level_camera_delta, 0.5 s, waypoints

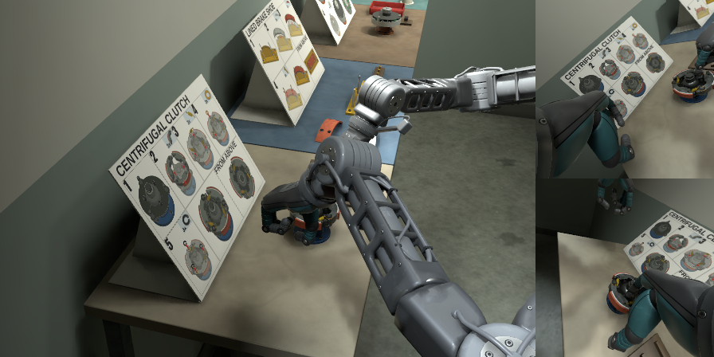R 161 726 1053, 4 100 -8, -89 0 -46, 52, tips 15 1 124, 15 93 125, 6 44 74, -10 40 66. L 41 642 799, 0 100 -1, 80 0 -60, 7, tips 17 -31 107, 18 -63 108, 6 -43 74, -10 -40 66. Base. Camera 802, 0 55 84, 100 -1 0

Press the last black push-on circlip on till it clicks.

R504493491502529487499t500500500i500500500m500500500r500500500 Lt500500500i500500500m500500500r500500500
